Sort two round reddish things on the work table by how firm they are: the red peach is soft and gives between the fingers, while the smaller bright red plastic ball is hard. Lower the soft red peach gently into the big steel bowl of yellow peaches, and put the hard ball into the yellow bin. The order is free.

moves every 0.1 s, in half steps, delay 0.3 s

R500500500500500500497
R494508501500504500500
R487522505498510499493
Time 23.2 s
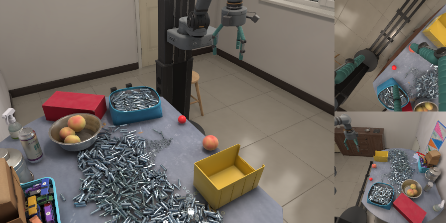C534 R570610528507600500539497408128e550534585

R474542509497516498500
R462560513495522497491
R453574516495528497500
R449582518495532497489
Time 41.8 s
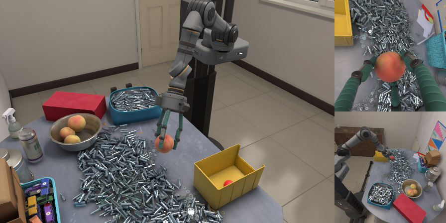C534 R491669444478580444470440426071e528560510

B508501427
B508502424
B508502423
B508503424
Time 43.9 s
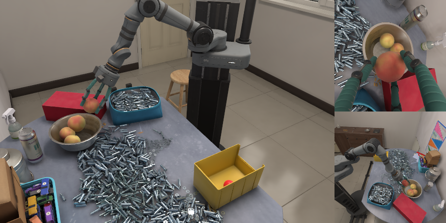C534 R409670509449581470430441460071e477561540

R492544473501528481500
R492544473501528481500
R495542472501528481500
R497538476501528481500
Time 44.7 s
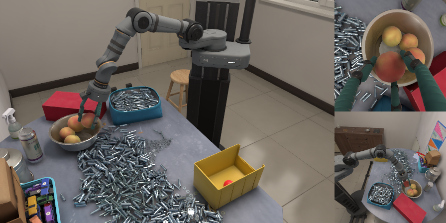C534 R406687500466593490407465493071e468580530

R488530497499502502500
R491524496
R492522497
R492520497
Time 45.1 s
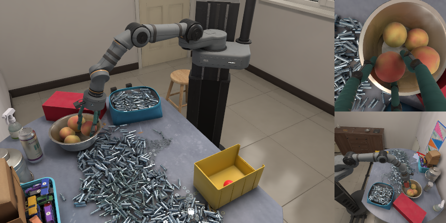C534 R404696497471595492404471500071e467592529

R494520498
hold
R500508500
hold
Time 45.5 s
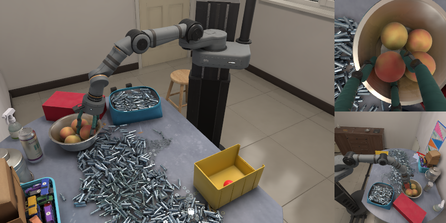C534 R402700497470595492405470500071e466599529

R502506501
hold
R500500500500500500500
hold
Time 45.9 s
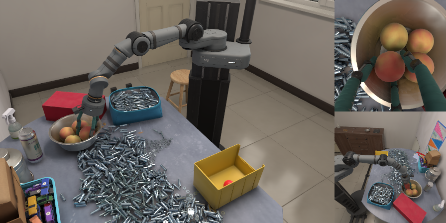C534 R402701496470595491405470501071e466599529

hold
hold
R500500500500500500500
hold
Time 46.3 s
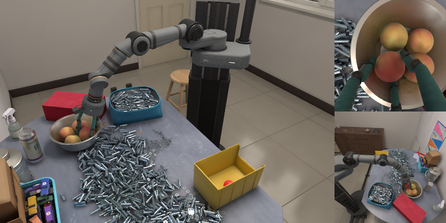C534 R402701496470595491405470501071e466599529

hold
hold
R500500500500500500510
hold
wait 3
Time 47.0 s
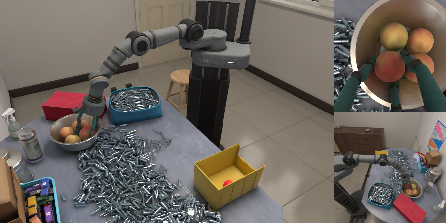C534 R402701497469595492405469501076e466599529

R504490501501498498500
R511474502
R514448505
R517420507
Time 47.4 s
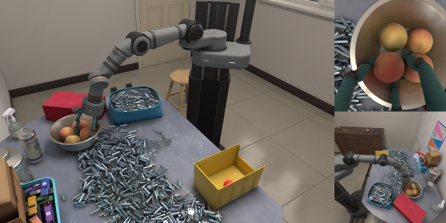C534 R402701497469595492405469501080e466598529

R521410512498498503500
R530416520493498510500
R535422526491498513500
R540428527490498515500
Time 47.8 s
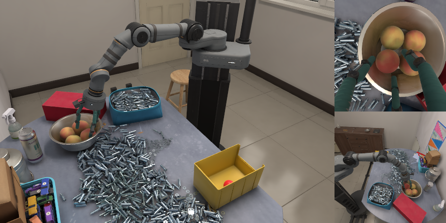C534 R405688497469595491405469500081e469580530

R541440525491498513500
R535456519493498510500
R523472513497500505500
R512488508
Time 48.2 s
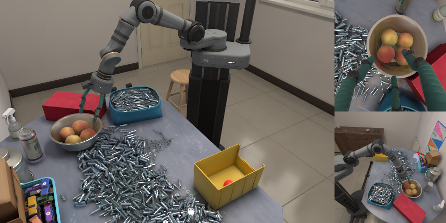C534 R412671503459590483409459501081e478558534

R502498504
R499502502502500501500
hold
hold
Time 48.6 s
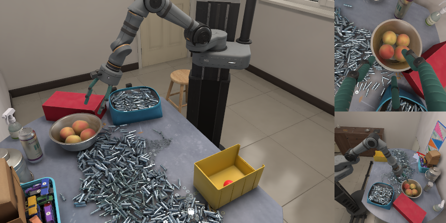C534 R417665505456588480411455502081e483554535

hold
hold
R500500500
hold
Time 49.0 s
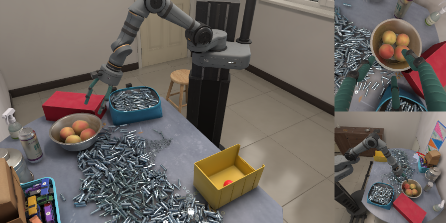C534 R417666505455587481411455502081e483555534

hold
hold
hold
hold
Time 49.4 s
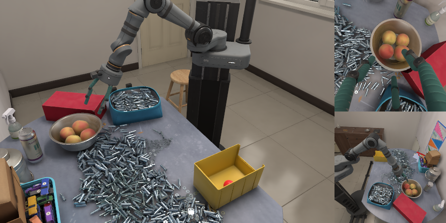C534 R417666505455587481411455502081e483555534

hold
hold
hold
hold
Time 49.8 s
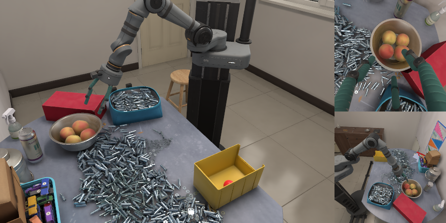C534 R417666505455587481411455502081e483555534

hold
hold
hold
hold
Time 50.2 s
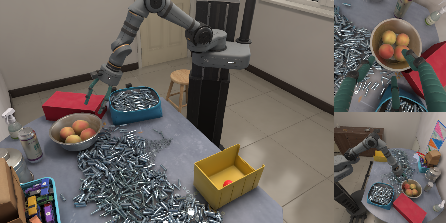C534 R417666505455587481411455502081e483555534

done
